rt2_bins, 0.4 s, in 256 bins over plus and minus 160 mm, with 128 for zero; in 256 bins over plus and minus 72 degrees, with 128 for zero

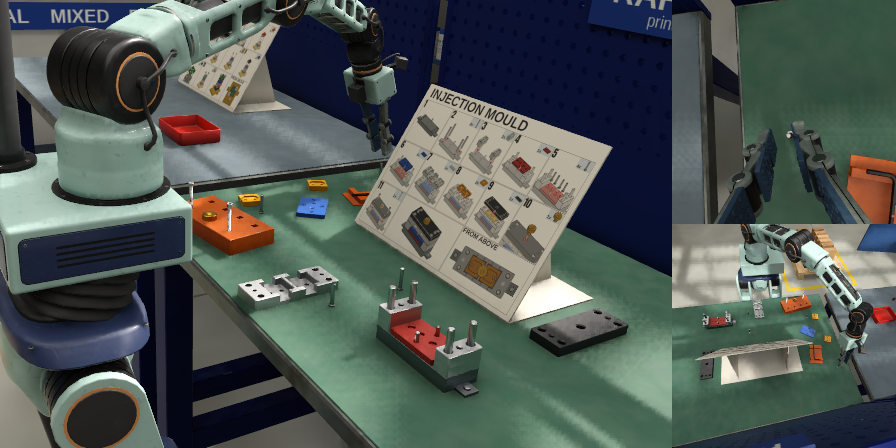R 736 354 85, 35 6 -93, 18 -98 0, 20. Base. Camera -236 -913 548, 52 76 -39, 84 -54 8

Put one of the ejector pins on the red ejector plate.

0 129 128 126 128 127 129 218 128 128 128
